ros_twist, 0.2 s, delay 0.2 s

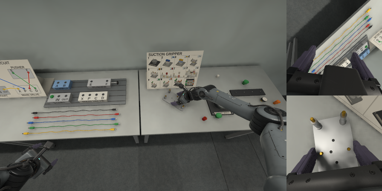R 581 -361 30, 37 33 -87, 67 -74 0, 94. L 348 423 243, 41 24 -88, 73 49 47, 94. Base. Camera 224 -15 849, 47 -11 -87, -22 -98 0

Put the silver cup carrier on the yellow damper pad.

right_twist: {linear: {x: 0.000, y: 0.000, z: 0.000}, angular: {x: 0.00, y: 0.00, z: 0.00}}
right_gripper: {position: 0.069}
left_twist: {linear: {x: 0.000, y: 0.000, z: 0.000}, angular: {x: 0.00, y: 0.00, z: 0.00}}
left_gripper: {position: 0.094}
cmd_vel: {linear: {x: 0.000, y: 0.000}, angular: {z: 0.00}}
